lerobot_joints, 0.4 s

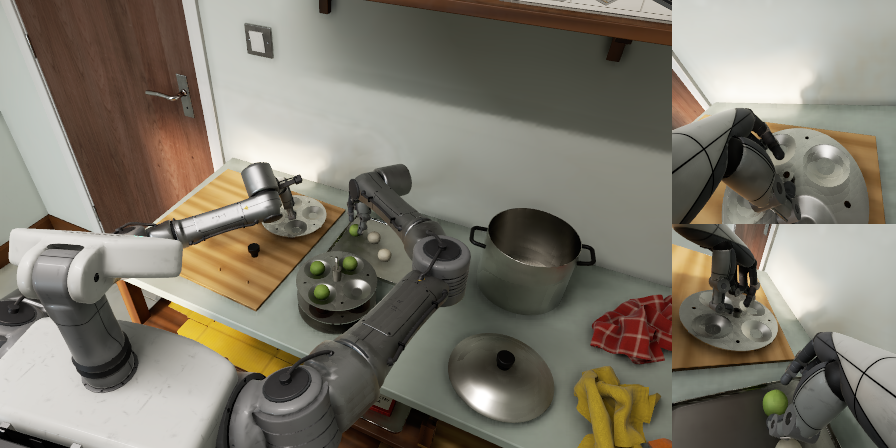R joints 77 42 -74 69 93 -47 6, 820 -142 862, -9 12 -99, 81 58 0, 26, tips 14 21 134, 17 79 136, 7 47 80, -11 44 71. L joints 64 23 -53 73 29 -74 90, 835 45 859, 14 -30 -94, -90 -43 0, 18, tips 16 -27 122, 18 -75 124, 7 -47 81, -11 -43 71. Torso joints 628. Base. Camera -237 -385 1768, 74 21 -64, 27 -96 -1
{"right_j1.pos": 77.3, "right_j2.pos": 42.4, "right_j3.pos": -73.7, "right_j4.pos": 68.7, "right_j5.pos": 92.9, "right_j6.pos": -46.7, "right_j7.pos": 6.2, "right_grip.pos": 25, "right_thumb_x.pos": 13.7, "right_thumb_y.pos": 20.9, "right_thumb_z.pos": 133.9, "right_index_x.pos": 16.6, "right_index_y.pos": 79.3, "right_index_z.pos": 135.6, "right_middle_x.pos": 7.0, "right_middle_y.pos": 46.7, "right_middle_z.pos": 79.7, "right_ring_x.pos": -10.9, "right_ring_y.pos": 43.6, "right_ring_z.pos": 70.9, "left_j1.pos": 63.9, "left_j2.pos": 22.7, "left_j3.pos": -53.3, "left_j4.pos": 73.4, "left_j5.pos": 28.7, "left_j6.pos": -74.3, "left_j7.pos": 89.7, "left_grip.pos": 18, "left_thumb_x.pos": 15.8, "left_thumb_y.pos": -26.5, "left_thumb_z.pos": 122.0, "left_index_x.pos": 17.6, "left_index_y.pos": -75.1, "left_index_z.pos": 123.6, "left_middle_x.pos": 7.1, "left_middle_y.pos": -46.7, "left_middle_z.pos": 80.5, "left_ring_x.pos": -10.8, "left_ring_y.pos": -43.5, "left_ring_z.pos": 70.9, "t1.pos": 627.9, "forward.pos": 0.0, "left.pos": 0.0, "turn_left.pos": 0.0}

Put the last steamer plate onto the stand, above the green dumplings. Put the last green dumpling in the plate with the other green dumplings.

{"right_j1.pos": 76.4, "right_j2.pos": 42.0, "right_j3.pos": -73.9, "right_j4.pos": 68.6, "right_j5.pos": 92.2, "right_j6.pos": -45.4, "right_j7.pos": 6.0, "right_grip.pos": 16, "right_thumb_x.pos": 15.1, "right_thumb_y.pos": 26.4, "right_thumb_z.pos": 133.9, "right_index_x.pos": 16.7, "right_index_y.pos": 70.8, "right_index_z.pos": 135.6, "right_middle_x.pos": 7.0, "right_middle_y.pos": 46.8, "right_middle_z.pos": 79.8, "right_ring_x.pos": -10.9, "right_ring_y.pos": 43.4, "right_ring_z.pos": 70.6, "left_j1.pos": 63.0, "left_j2.pos": 22.3, "left_j3.pos": -53.6, "left_j4.pos": 72.7, "left_j5.pos": 27.7, "left_j6.pos": -73.2, "left_j7.pos": 90.0, "left_grip.pos": 18, "left_thumb_x.pos": 15.7, "left_thumb_y.pos": -27.1, "left_thumb_z.pos": 122.1, "left_index_x.pos": 17.6, "left_index_y.pos": -75.2, "left_index_z.pos": 123.5, "left_middle_x.pos": 7.1, "left_middle_y.pos": -46.6, "left_middle_z.pos": 80.1, "left_ring_x.pos": -10.8, "left_ring_y.pos": -43.8, "left_ring_z.pos": 70.5, "t1.pos": 627.1, "forward.pos": 0.0, "left.pos": 0.0, "turn_left.pos": 0.0}
